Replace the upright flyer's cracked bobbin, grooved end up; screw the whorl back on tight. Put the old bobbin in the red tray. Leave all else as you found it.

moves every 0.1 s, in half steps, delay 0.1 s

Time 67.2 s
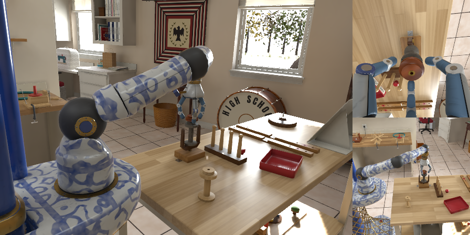C517 R520583531500600500488500599069t500457646i536521646m463521646e513519449

hold
R500500500500498500500t500503500i498499500m502499500
R500500500500496500500t500508500i493496500m507496500
Rt500512500i490494500m510494500
R501500498500496500500t500512500i490494500m510494500
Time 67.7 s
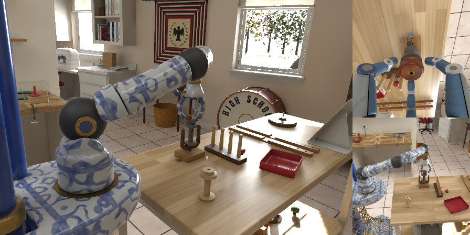C517 R520583531500600500489500599064t500460646i535520646m465520646e513519449

Rt500512500i490494500m510494500
R500500500500490500500t500505498i493496498m506497498e506510499
R500500500500456500500t500514494i480488491m519489492e507514500
R500500500500420500500t500524488i469481482m530483483
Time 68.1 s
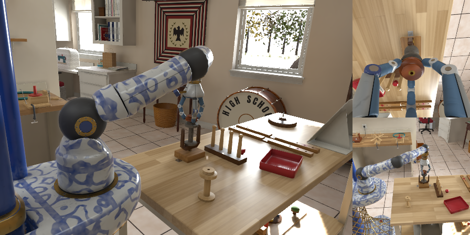C517 R520583531500600500485500599051t500468648i529518648m471517648e514520449

R500498500500402500500t500527488i467480480m533482481
R500498500500398500500i468480481e506516502
R500496500500398500500m532482482
R498496499500398500500t500525489e506516502
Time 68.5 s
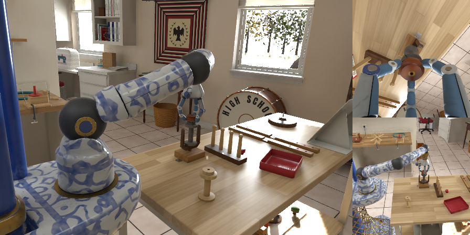C517 R520583531500600500429500570048t500469646i528517646m472516646e515523449

R498496499498398499500
R499496497500398500500
R501498498500398500500e506514499
R501498498500404500500
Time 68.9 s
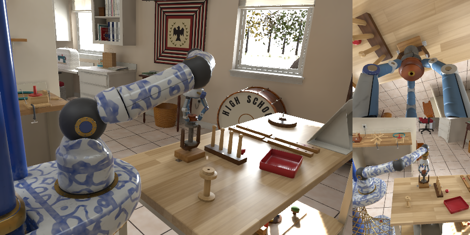C517 R520583531500600500400500504048t500468646i528516646m472516646e516525449

R498498499500438500500
R498498499500476500500
hold
hold
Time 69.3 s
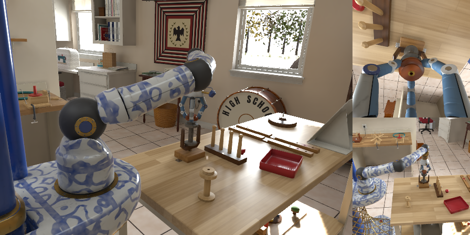C517 R520583531500600500409500459048t500468646i528516646m472516646e516527449

R499480497
R500460496500504500500
R503438488500514500500e494474494
R508434477500522500500e497470482
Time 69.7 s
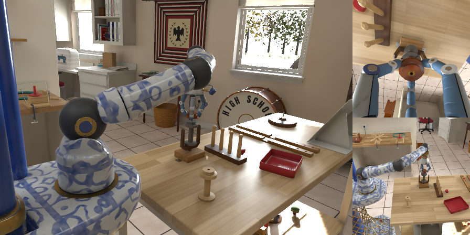C517 R520579530500600500408500460048t500468646i528516646m472516646e516525449

R517460447500528500500e514474448
R526496419500532500500e530486419
R531532411500534500500e536500407
R528556416499534502500e533512412
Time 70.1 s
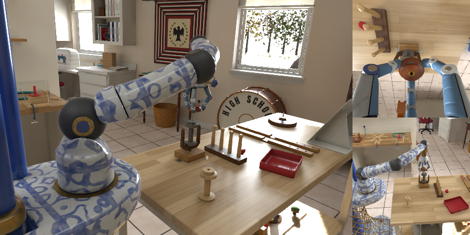C517 R523571520500600501402500478048t500468646i528516646m472516646e518520439

R524574425499534502500e528520423
R522580431500534500500e522522431
R521586437498534499500e520528439
R518590442499534502500
